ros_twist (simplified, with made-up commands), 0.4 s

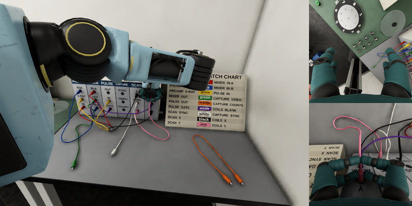R 356 -535 144, 0 0 -100, 57 82 0, 0, tips 19 -7 107, 19 6 107, -19 12 107, -19 -11 107. L 547 107 361, 0 0 -100, 29 -96 0, 112, tips 19 66 131, 19 -66 131, -19 -66 131, -19 66 131. Base. Camera -256 -198 520, 76 -44 -48, -49 -87 3

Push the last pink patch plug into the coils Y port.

right_twist: {linear: {x: 0.000, y: 0.001, z: 0.018}, angular: {x: 0.00, y: 0.00, z: 0.00}}
right_gripper: {position: 0.028}
right_thumb: {thumb_x: 0.000, thumb_y: -0.027, thumb_z: 0.005}
right_index: {index_x: 0.000, index_y: 0.030, index_z: 0.007}
right_middle: {middle_x: 0.000, middle_y: 0.025, middle_z: 0.008}
right_ring: {ring_x: 0.000, ring_y: -0.025, ring_z: 0.008}
left_twist: {linear: {x: 0.000, y: 0.000, z: 0.000}, angular: {x: 0.00, y: 0.00, z: 0.00}}
left_gripper: {position: 0.112}
left_thumb: {thumb_x: 0.000, thumb_y: 0.000, thumb_z: 0.000}
left_index: {index_x: 0.000, index_y: 0.000, index_z: 0.000}
left_middle: {middle_x: 0.000, middle_y: 0.000, middle_z: 0.000}
left_ring: {ring_x: 0.000, ring_y: 0.000, ring_z: 0.000}
cmd_vel: {linear: {x: 0.000, y: 0.000}, angular: {z: 0.000}}
